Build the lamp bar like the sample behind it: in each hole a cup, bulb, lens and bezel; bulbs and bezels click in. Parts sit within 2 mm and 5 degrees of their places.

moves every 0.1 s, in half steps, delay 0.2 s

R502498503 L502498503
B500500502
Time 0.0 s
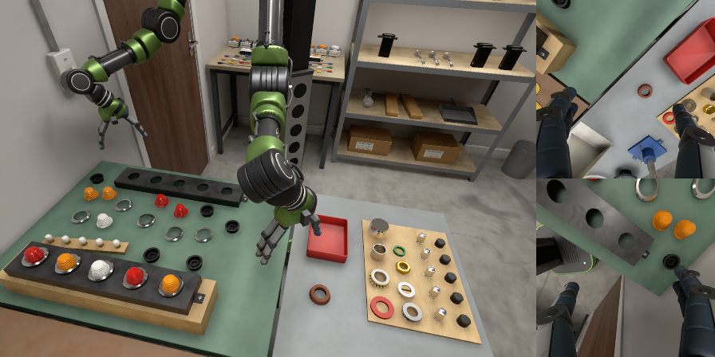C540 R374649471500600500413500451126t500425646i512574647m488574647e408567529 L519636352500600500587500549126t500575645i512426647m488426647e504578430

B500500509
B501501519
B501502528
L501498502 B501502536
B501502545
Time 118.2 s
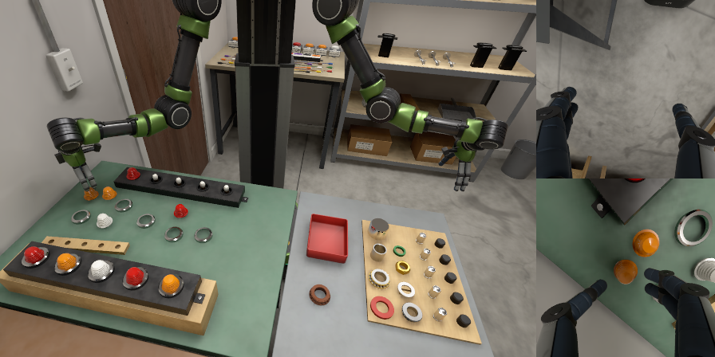C540 R347674439500600500566500425051t500465646i512534647m488534647e416628488 L682676470500600500498500600126t500575645i512426647m488426647e606617493

hold
hold
R499500503
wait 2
R499514503t500505500i500494500m500495500
R499528503
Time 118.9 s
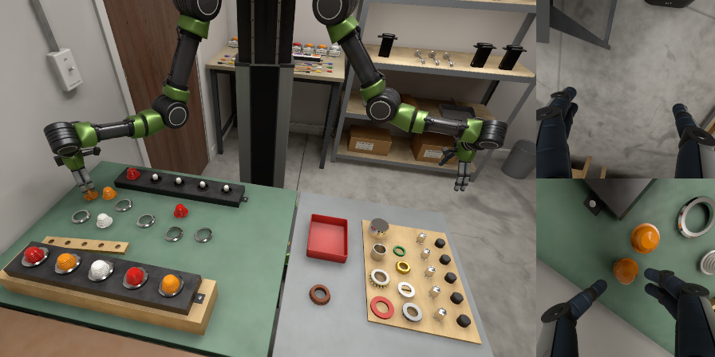C540 R346675439500600500564500423051t500465646i512534647m488534647e416628488 L682676470500600500498500600126t500575645i512426647m488426647e606617493

R499538503t500505500i500494500m500495500
R498538501t500506500i500494500m500495500
R498532501t500506500i500494500m500495500
R499522503t500506500i500494500m500495500
Rt500506500i500494500m500495500
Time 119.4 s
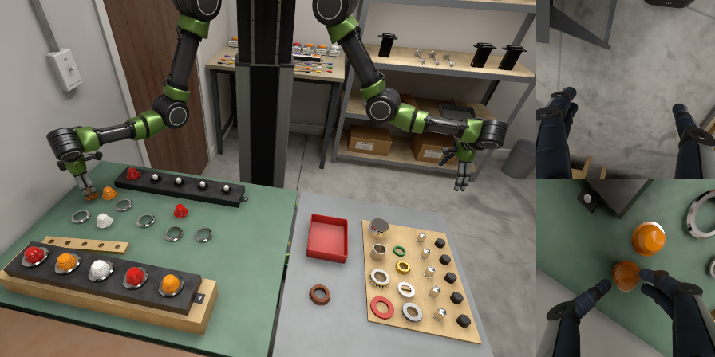C540 R346681439500600500564500423035t500474646i512525647m488527647e416628488 L682676470500600500498500600126t500575645i512426647m488426647e606617493

R499504503t500506500i500494500m500495500
Rt500501500i500499500m500495500
Rm500495500
R499492503500496500500t500505498i500495498m500498499
R501480502500490500500t500509497i500493498m500497499
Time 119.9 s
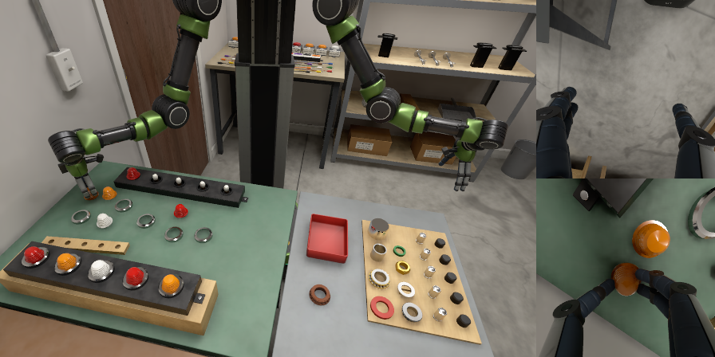C540 R346683439500600500564500423027t500477646i512522647m488521647e416628488 L682676470500600500498500600126t500575645i512426647m488426647e606617493

R504464502500480500500t500511497i500492498m500496498
R510450505500472500500t500508498i500493498
R522440510500466500500
R537434515500462500500
R552440520500458500500
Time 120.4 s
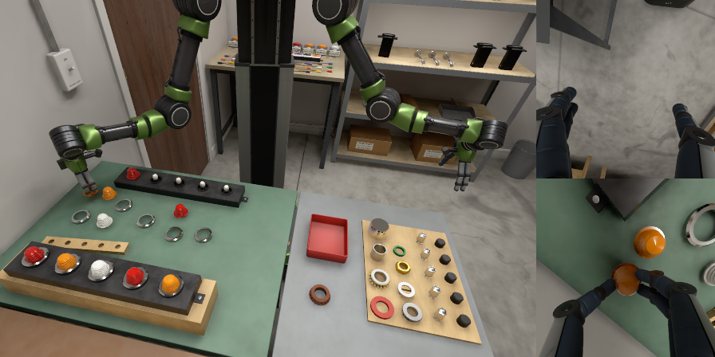C540 R347676439500600500573500432025t500479645i512521647m488521647e418630490 L682676470500600500498500600126t500575645i512426647m488426647e606617493

R564446524500456500500
R572458526500454500500i500492498
R578468528500452500500t500509497i500491497m500494498
R583476529500452500500m500493498
R584484531499452498500
